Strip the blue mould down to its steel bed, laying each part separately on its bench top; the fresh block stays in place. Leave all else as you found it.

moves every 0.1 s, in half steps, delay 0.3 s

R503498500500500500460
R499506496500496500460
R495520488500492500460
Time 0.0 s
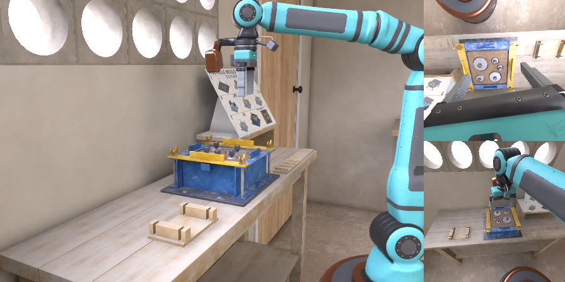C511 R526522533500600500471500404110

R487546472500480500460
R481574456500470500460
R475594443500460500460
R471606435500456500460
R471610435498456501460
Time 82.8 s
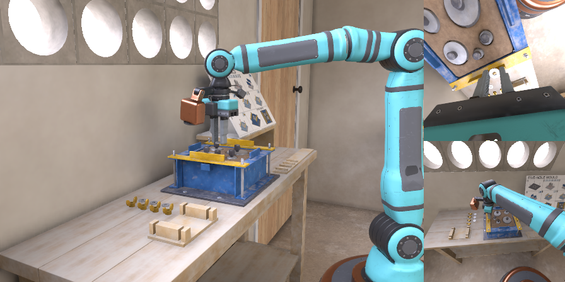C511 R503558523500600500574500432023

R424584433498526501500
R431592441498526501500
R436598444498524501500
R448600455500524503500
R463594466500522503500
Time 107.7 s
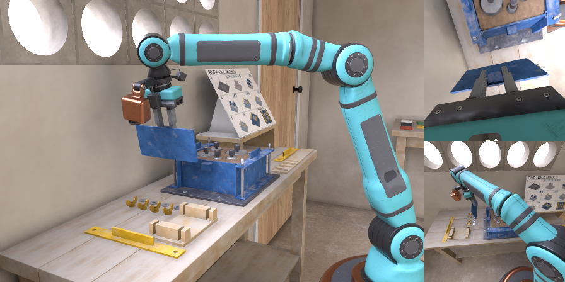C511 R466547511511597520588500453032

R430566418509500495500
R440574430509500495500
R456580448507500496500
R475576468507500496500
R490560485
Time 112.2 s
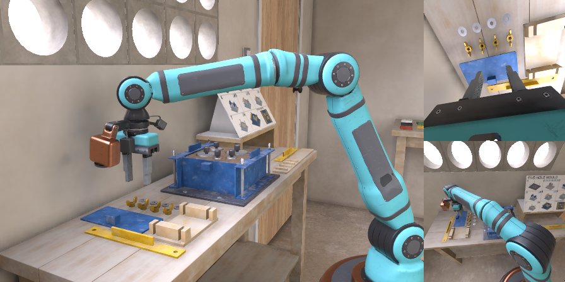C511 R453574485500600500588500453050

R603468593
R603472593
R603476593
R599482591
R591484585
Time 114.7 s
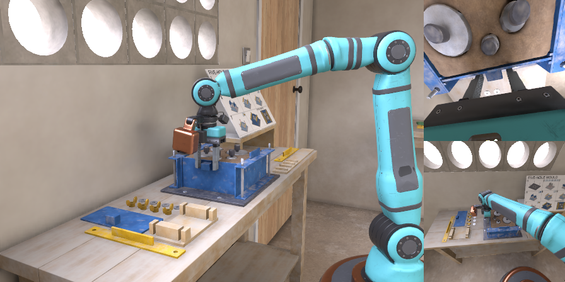C511 R495577525500600500588500453050

R503498500500500500465
hold
R503496500
R503492500
R503484500
R503472500
R501456502
R501436502
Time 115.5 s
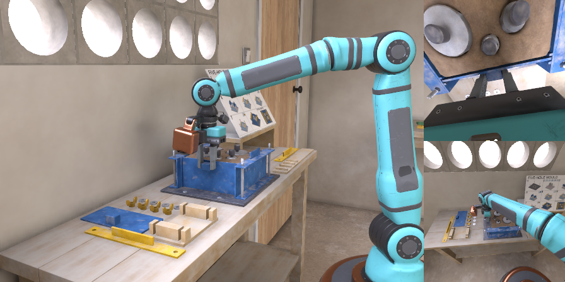C511 R496577525500600500588500453032

R501414502
R501404502
R501398502
R501400502
R503402500
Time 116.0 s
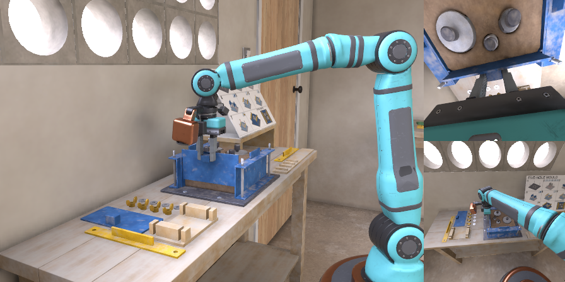C511 R495569525500600500588500453032

R502412499
R498426491498500501500
R486450465497500503500
R471474435494500505500
R456496403490498506500
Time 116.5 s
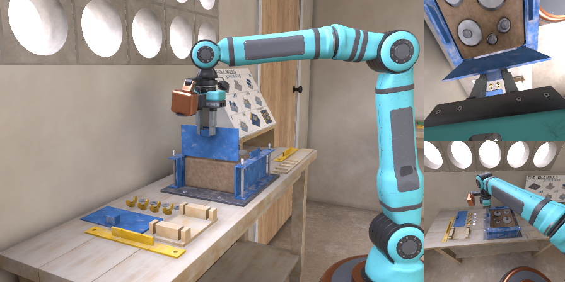C511 R495550525500600500588500453032

R449506385488500508500
R447512374487500506500
R448514371488500508500
R446516370485500507500
R446516372487500509500
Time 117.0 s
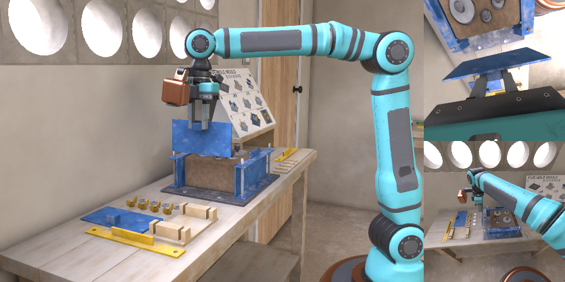C511 R489544510497600494588500453032

R446516372485500507500
R446516372488500508500
R446518372487500506500
R446518372488500508500
R446518372487500506500
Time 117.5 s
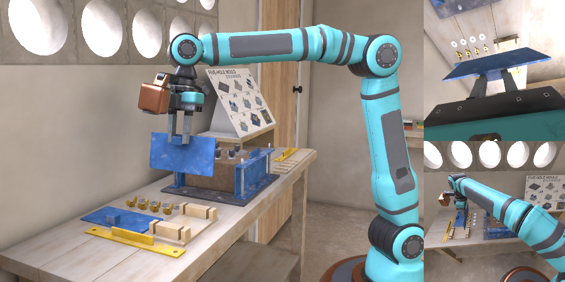C511 R478549485492599485588500453032

R446518372490500506500
R446520372490500506500
R447522374491500505500
R447522374491500505500
R447524377
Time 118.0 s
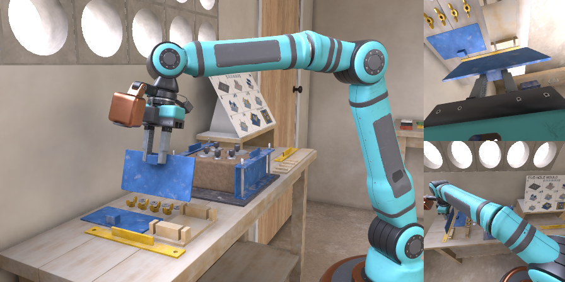C511 R465555454487596476588500453032

R448532378495500504500
R452538386
R462552409
R472560437
R485558468
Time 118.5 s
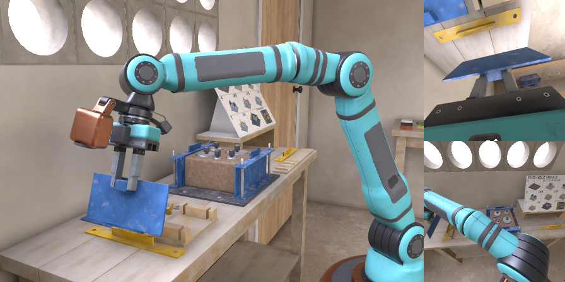C511 R455561430485595471588500453032

R495548488
R502534499
R504522502
R503508503
hold
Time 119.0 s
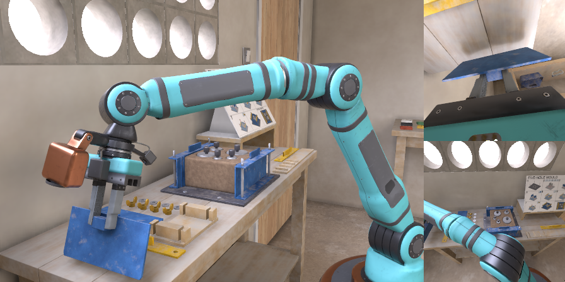C511 R447575413484594470588500453032

hold
hold
hold
R509496511498500501507
R514500522500500500500
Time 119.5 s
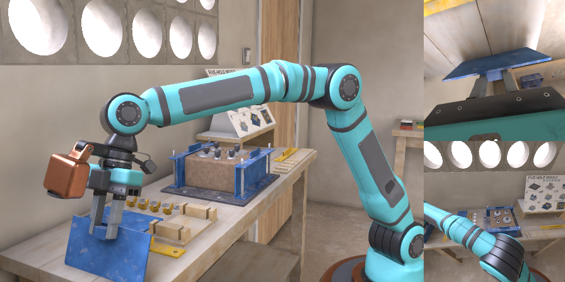C511 R448579413484594470588500453032

R523506539506500498500
R526514546512500495500
R529530549518500490500
R528538548524500488500
R525540544528500484500
R523540539531500484500
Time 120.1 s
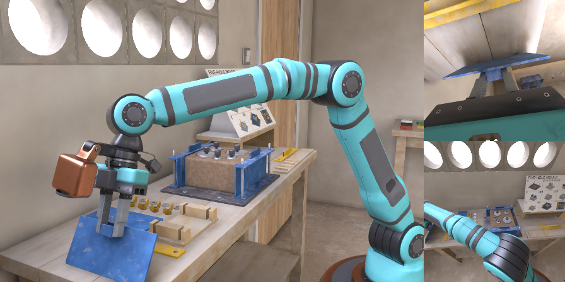C511 R450580418485595471588500453032

R517538533531500484500
R515534527527500485500
R511530519519500489500
R509524513513500494500
R507512508507500496500
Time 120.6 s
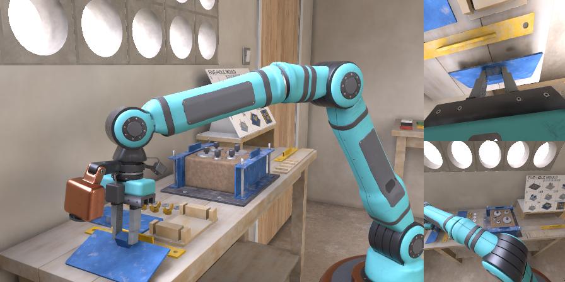C511 R455589427495599490588500453032

hold
hold
hold
R503498500500500500518
hold
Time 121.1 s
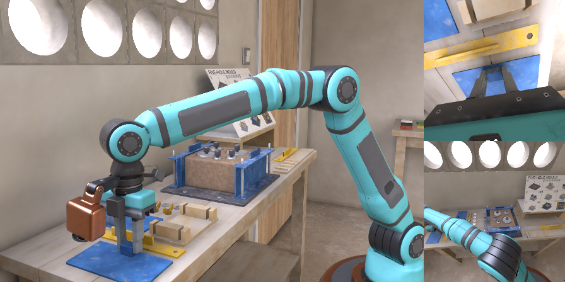C511 R456594430500600500588500453032

hold
hold
R501496502
R501482502
R503462503
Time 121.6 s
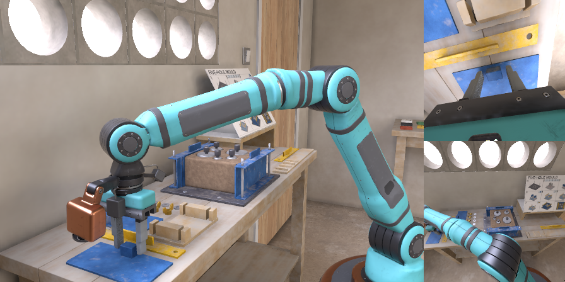C511 R456594430500600500588500453050

R507434508
R514416517
R532416541
R552428566500500500476
R568442592
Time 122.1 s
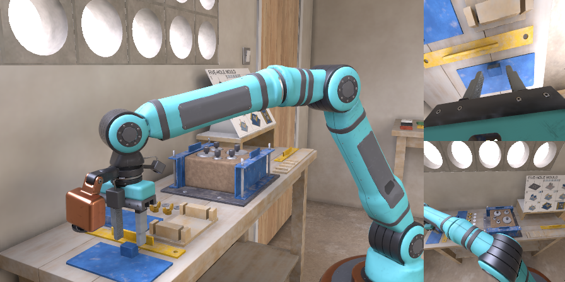C511 R457588430500600500588500453050

R577452605
R582460611
R584464610
R584466613
R584468613
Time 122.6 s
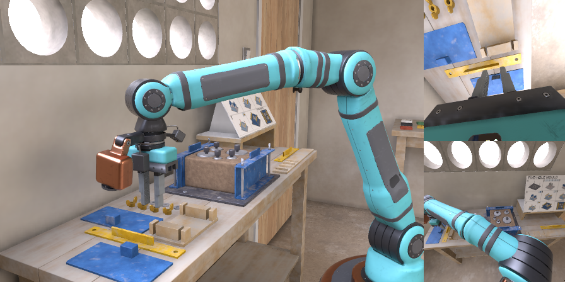C511 R467575444500600500588500453026

R584468613
R585468612
R585468612
R584470613
R584470613
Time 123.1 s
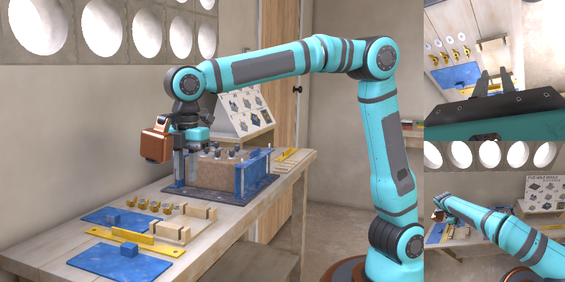C511 R486568471500600499588500453026

R584470613
R585470612
R585470612
R585470612
R584470613
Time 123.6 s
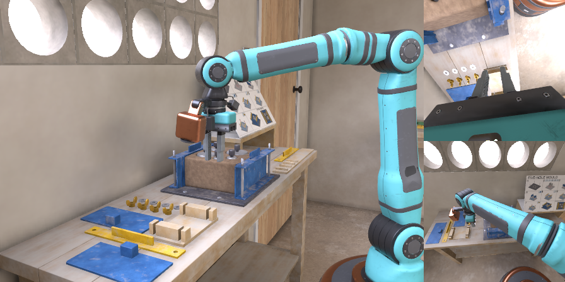C511 R503562495500600499588500453026

R584472613
R584476613
R584484610
R577496602
R561522580
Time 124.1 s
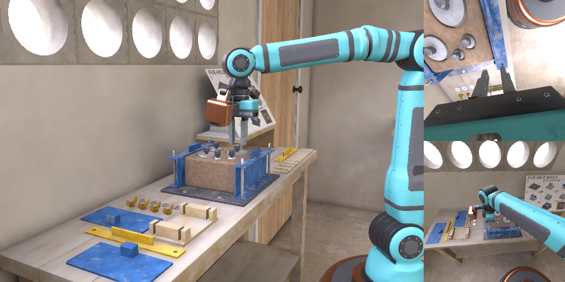C511 R519557517500600499588500453026

R541546554
R522566529
R510572512
R503558503
R503540500
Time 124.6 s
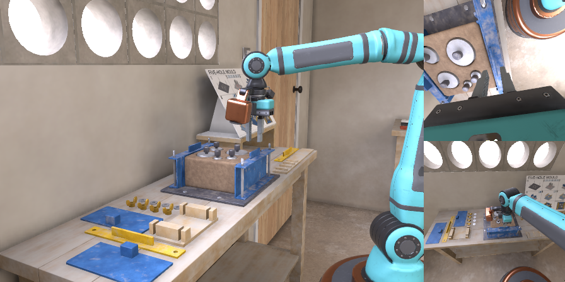C511 R533558537500600499588500453026

R502520499
hold
hold
hold
R501498502500500500474
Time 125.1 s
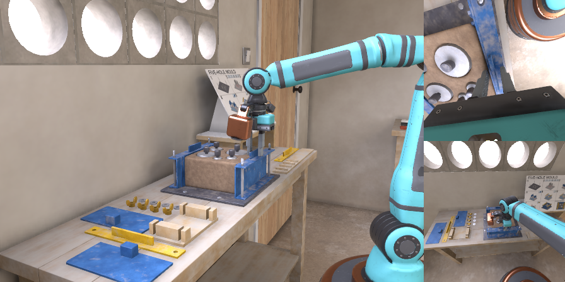C511 R534570538500600500588500453026

hold
hold
hold
hold
R502492499
R502484499
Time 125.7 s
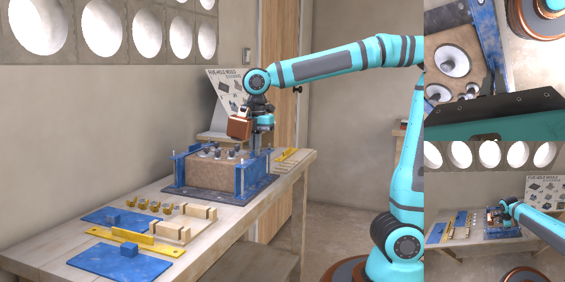C511 R534570538500600500588500453005

R502472499
R502456499
R503432500
R501406502
R501394502
R500392500
R502396499
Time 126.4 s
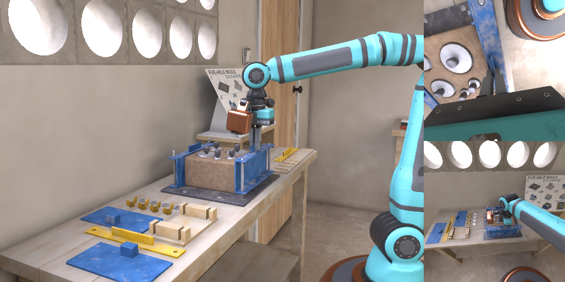C511 R534566538501600500588499453006

R502398499
R503396500
R503400503
R506414516
R511434535
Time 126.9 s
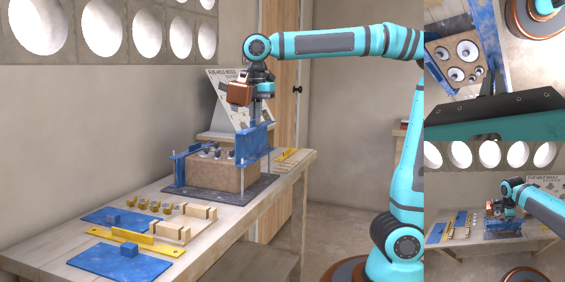C511 R534544538501600500588499453006

R523460570
R533478600
R542494622
R544502631
R545508633
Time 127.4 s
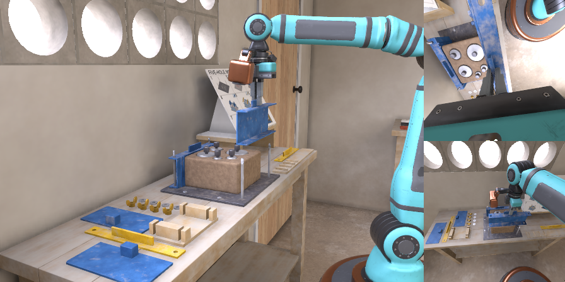C511 R535531543500600500588500453006

R545512633
R544514631
R544514631
R542516632
R544516631
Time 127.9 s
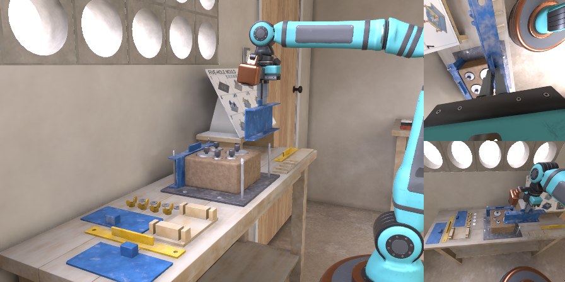C511 R545533574500600500588500453006

R544518631
R543520630
R543520630
R543522630
R543522630
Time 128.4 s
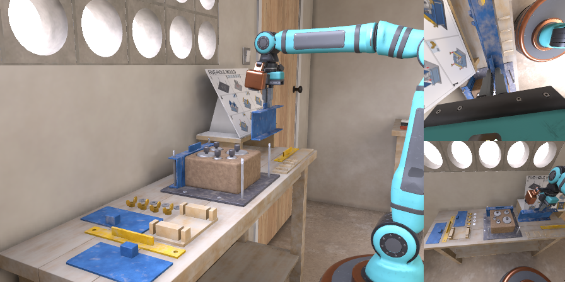C511 R553539602500600500588500453006

R544526628
R543528627
R542534622
R540546611
R534560595
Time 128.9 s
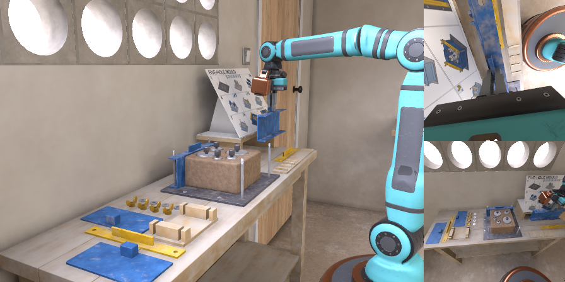C511 R561546630500600500588500453006

R525576563
R513584534
R505574512
R501554502
R502532499
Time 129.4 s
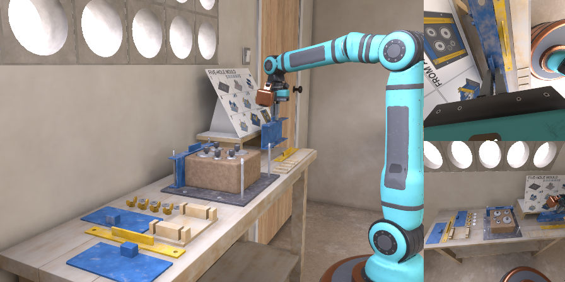C511 R568560652500600500588500453006

R500516497
hold
R500496497
hold
hold
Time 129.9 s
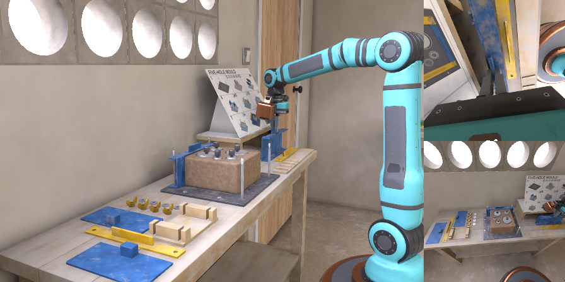C511 R568572653500600500588500453006

R502500496500500500520
hold
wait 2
R502490499
R502472499
R498448494
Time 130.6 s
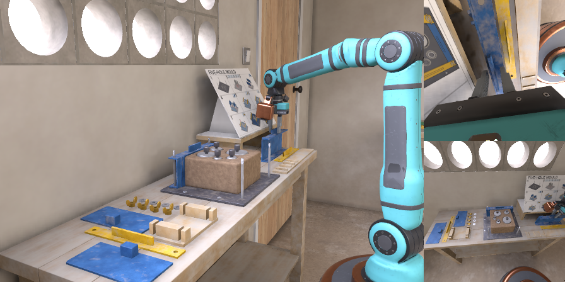C511 R569572652500600500588500453026

R491426489
R475414471
R452414447
R431422425
R419430411
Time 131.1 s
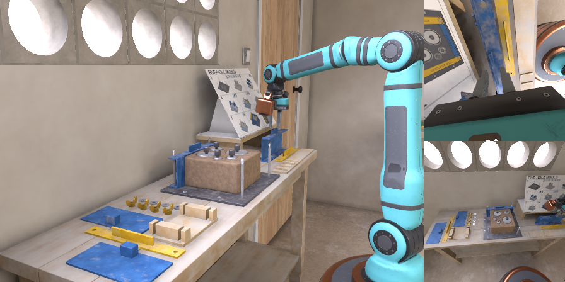C511 R568567652500600500588500453026

R414438405
R413442401
R411448400
R410454398
R409460397
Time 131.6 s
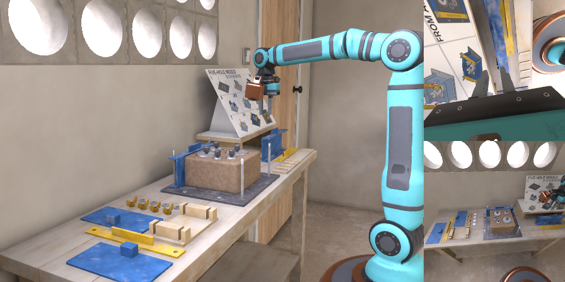C511 R554549637501600500588500453026

R407466395
R406474393
R405482395
R403492393
R402502395
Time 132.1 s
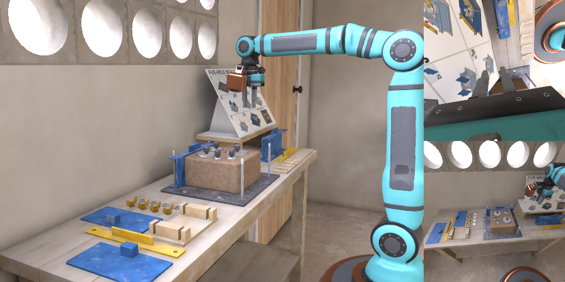C511 R535540616501600500588500453026

R402512397
R401522400
R403530402
R401538403
R404548406
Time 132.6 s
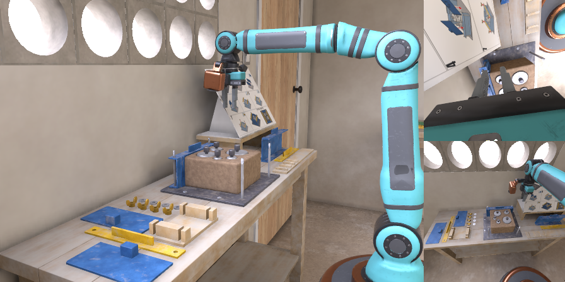C511 R514539593501600500588500453026

R405558410
R419574424
R439590441
R463596463
R483592480
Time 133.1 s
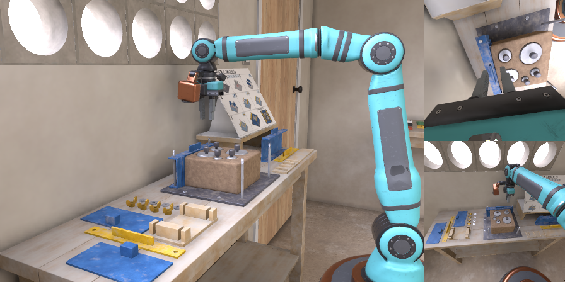C511 R494547573501600500588499453026

R495574494
R500552500
R501532502
hold
hold
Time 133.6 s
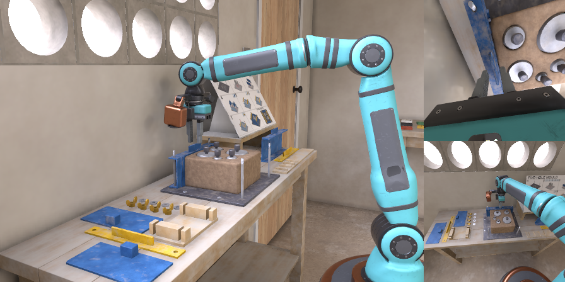C511 R485566564501600500588499453026

hold
hold
R503498500501500502474
hold
hold
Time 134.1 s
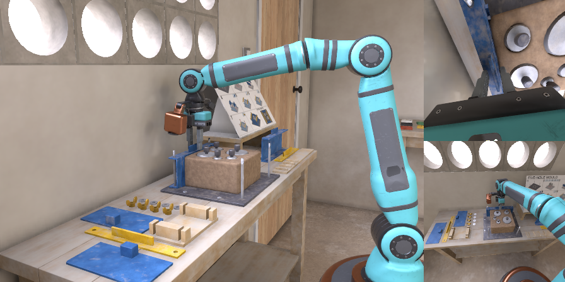C511 R485571564500600500588500453026

hold
R503494500
R503488500
R503478500
R503464500
R503444500
R502424499
R502402499
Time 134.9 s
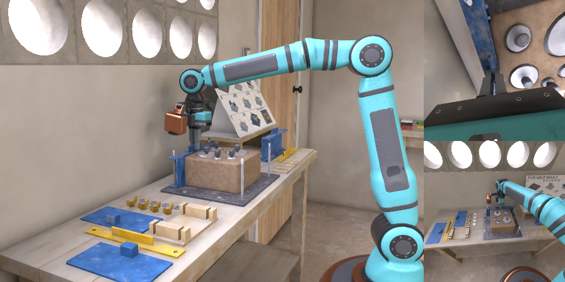C511 R485571564500600500588500453006

R500392500
R501392502
R501398502
R503398500
R502396499
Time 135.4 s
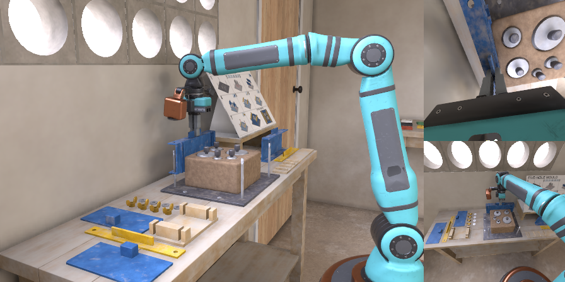C511 R485556564500600500588500453006

R502396496
R500402494498504501500
R498422483498512501500
R495450470498522501500
R491478452500530500500
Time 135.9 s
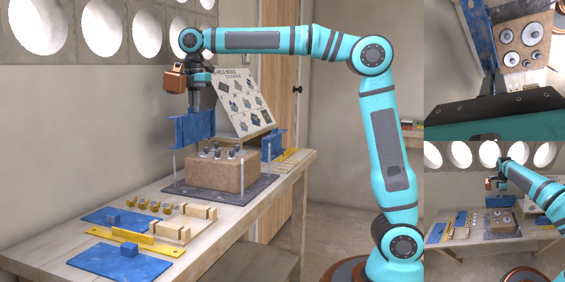C511 R485536564500600500588500453006

R489494441500538500500
R488500434500542500500
R487502432500544500500
R485502431500544500500
R484502432500544500500
